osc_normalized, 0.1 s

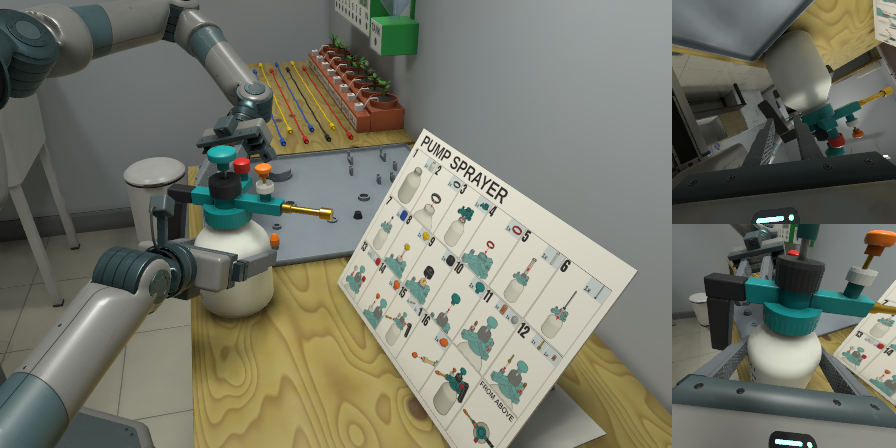R 457 189 93, 2 91 -42, 100 -2 0, 117. L 385 252 155, 7 -96 -28, 96 -1 29, 35. Base. Camera 836 -485 593, -25 82 -51, 96 29 0

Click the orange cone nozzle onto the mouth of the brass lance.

[0.000, 0.000, 0.000, 0.000, 0.000, 0.000, -0.68, 0.036, 0.045, -0.031, 0.116, -0.289, -0.057, 0.45, 0.000, 0.000, 0.000]
